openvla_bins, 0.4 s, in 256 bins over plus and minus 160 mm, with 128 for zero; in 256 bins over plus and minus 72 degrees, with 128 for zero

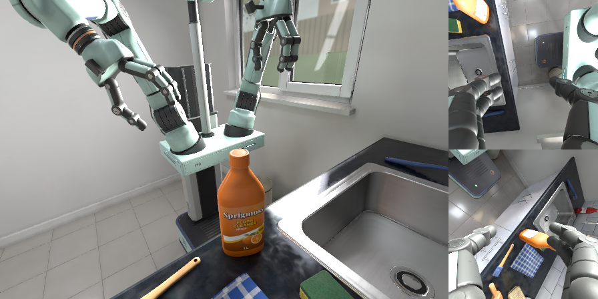R -173 -99 497, 63 67 39, 77 -45 -45, 104, tips 0 -65 177, 15 61 178, -15 61 178. L 143 -260 608, 7 91 42, -51 -33 80, 95, tips 0 64 177, 15 -54 178, -15 -54 178. Camera 1328, -7 -91 -42

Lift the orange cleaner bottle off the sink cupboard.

134 182 106 155 157 117 168 128 133 127 128 130 128 128 130 128 120 141 114 133 187 155 136 128 125 128 128 131 128 128 131 128
